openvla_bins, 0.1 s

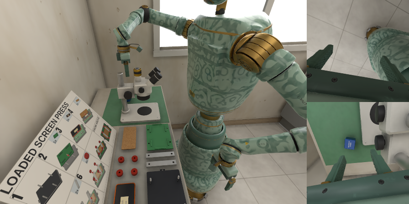R -154 -175 871, 2 82 57, 20 56 -81, 57. L 323 361 726, 2 82 57, -25 -55 80, 110. Base. Camera 1340, -2 -82 -57

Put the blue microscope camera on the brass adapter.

124 136 141 127 94 105 133 128 128 128 128 128 128 255 128 128 128
